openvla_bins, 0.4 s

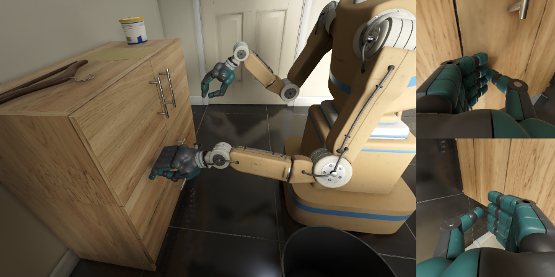R 5 -253 1108, -56 59 58, -81 -55 -23, 8, tips 0 -18 180, 43 15 183, 14 15 183, -14 15 183, -43 15 183. L -191 120 798, -89 24 39, 42 76 49, 0, tips 0 13 179, 43 -6 182, 14 -6 182, -14 -6 182, -43 -6 182. Camera 993, -8 -80 -59

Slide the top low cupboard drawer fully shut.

128 128 128 128 128 128 13 128 128 128 128 128 128 128 128 128 128 128 128 128 128 128 147 126 119 128 131 123 25 128 140 129 128 116 129 128 116 129 128 116 129 128 116 129
